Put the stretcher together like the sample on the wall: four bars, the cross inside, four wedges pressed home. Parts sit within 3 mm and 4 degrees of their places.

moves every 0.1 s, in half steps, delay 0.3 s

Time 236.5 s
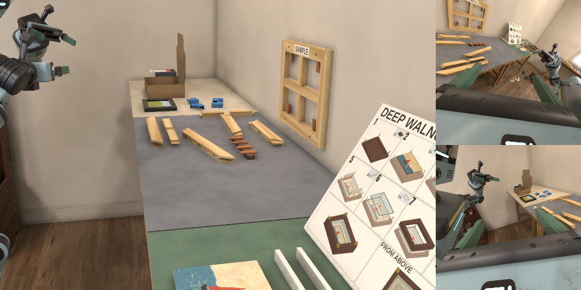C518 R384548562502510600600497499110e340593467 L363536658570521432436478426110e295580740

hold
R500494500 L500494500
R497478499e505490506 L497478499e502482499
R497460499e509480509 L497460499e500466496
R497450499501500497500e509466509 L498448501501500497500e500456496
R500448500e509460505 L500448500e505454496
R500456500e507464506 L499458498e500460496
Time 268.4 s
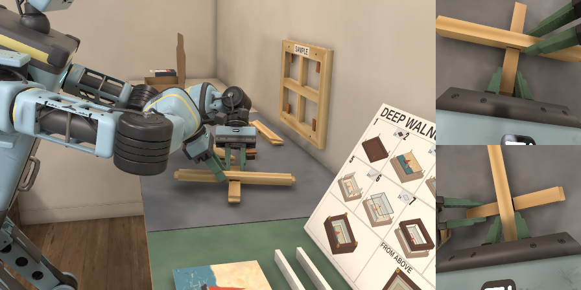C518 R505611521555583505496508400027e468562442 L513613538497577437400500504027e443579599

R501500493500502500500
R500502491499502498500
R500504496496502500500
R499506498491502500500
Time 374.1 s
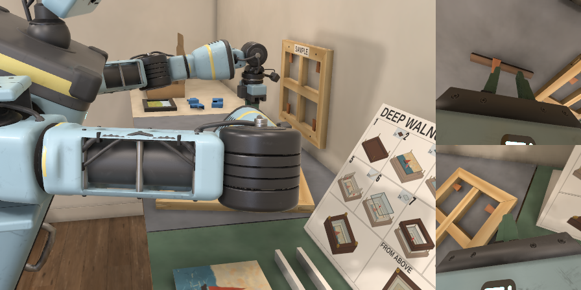C518 R539602478553569548568500426000e513548376 L526596602500600500526500404034e455551575

L501530502
L500514500
L500506500500500500500
hold
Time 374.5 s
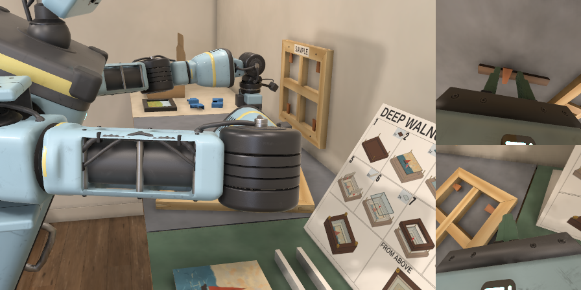C518 R540602478553569548568500426000e513548376 L526605606500600500521500402034e456555575

hold
hold
hold
L499506498
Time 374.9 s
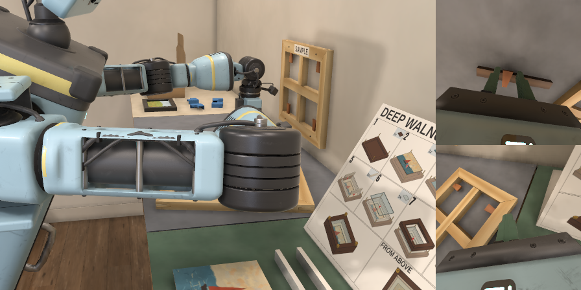C518 R539602478553569549568500426000e513548376 L526606606500600500521500402034e456555575

L497516497497500499500
L497524499
L497528499
L499524498
L500514500
L500506500
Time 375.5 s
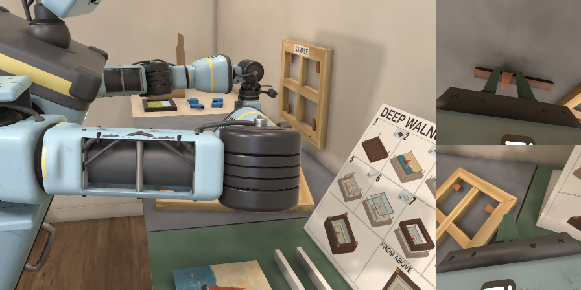C518 R539602478553569549568500426000e513548376 L526610606500600499521499402034e455557575

hold
hold
L500500500500500500494
hold
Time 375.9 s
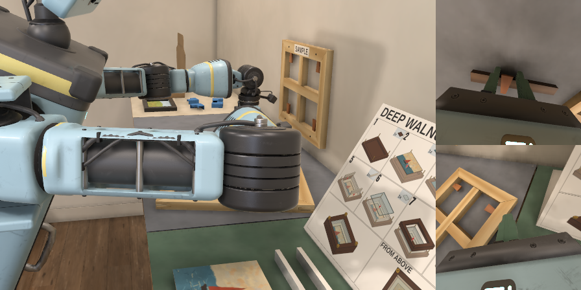C518 R539602478553569549568500426000e513548376 L525613606500600499521499402034e455558575

hold
hold
L500500500500500500484
hold
hold
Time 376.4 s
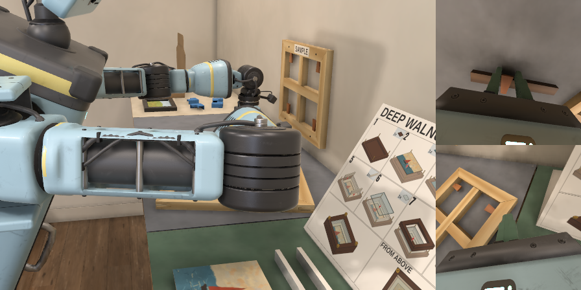C518 R540602478553569549568500426000e513548376 L525613606500600499521499402028e455558575

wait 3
R496498500500496500500 L500492500
R489498501498494501500 L500482500
R478498501498488501500 L498470496
R467496504498482501500 L494462487500496500500
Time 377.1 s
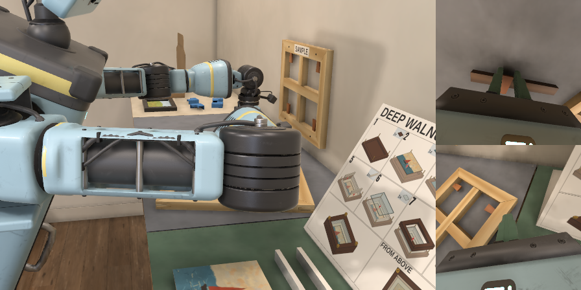C518 R539602478553569549568500427000e513548376 L525613606500600499521499402023e455558575

R458494504496476502500 L487460471500486500500
R454494506496474502500 L478464451500478500500
R452494505497472503500e498480490 L468476429498472501500
R451494503495472504500 L461484415498464501500
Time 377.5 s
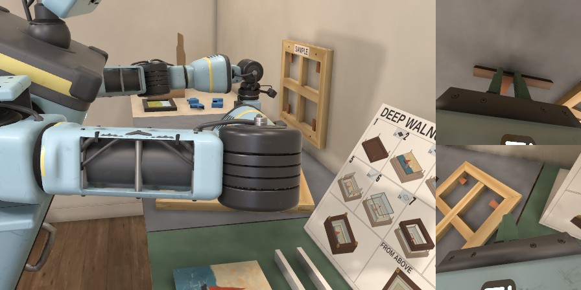C518 R534601479547571553575499434000e512546374 L525606603501600499523499403023e451556578

R451494503495472502500 L456488408498460501500
R452494505496472502500 L456488404498460501500
R453494504496474502500 L456490404499460503500
R453496502495474502500e498478501 L456490404498458501500
